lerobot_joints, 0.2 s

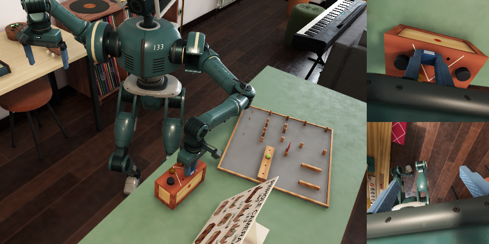R joints -18 139 42 92 -42 100 -148, 393 -276 395, 0 0 -100, 0 -100 0, 110. L joints 83 41 -78 78 -96 97 -87, 547 253 110, -1 0 -100, 83 -55 0, 25. Torso joints 336. Base. Camera 1289 248 976, -76 -4 -65, -11 99 7
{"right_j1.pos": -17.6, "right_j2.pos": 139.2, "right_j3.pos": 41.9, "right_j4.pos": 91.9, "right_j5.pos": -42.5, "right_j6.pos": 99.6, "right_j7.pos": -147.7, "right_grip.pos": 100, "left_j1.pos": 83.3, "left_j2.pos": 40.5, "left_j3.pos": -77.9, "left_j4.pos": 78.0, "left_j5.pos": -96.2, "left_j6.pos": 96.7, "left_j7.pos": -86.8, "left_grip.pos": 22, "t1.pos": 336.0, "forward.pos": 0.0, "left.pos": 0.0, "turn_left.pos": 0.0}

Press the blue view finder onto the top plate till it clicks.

{"right_j1.pos": -17.9, "right_j2.pos": 139.3, "right_j3.pos": 41.9, "right_j4.pos": 91.7, "right_j5.pos": -42.5, "right_j6.pos": 99.5, "right_j7.pos": -147.8, "right_grip.pos": 100, "left_j1.pos": 82.6, "left_j2.pos": 40.2, "left_j3.pos": -78.1, "left_j4.pos": 77.5, "left_j5.pos": -96.6, "left_j6.pos": 95.9, "left_j7.pos": -87.0, "left_grip.pos": 0, "t1.pos": 335.9, "forward.pos": 0.0, "left.pos": 0.1, "turn_left.pos": 0.0}
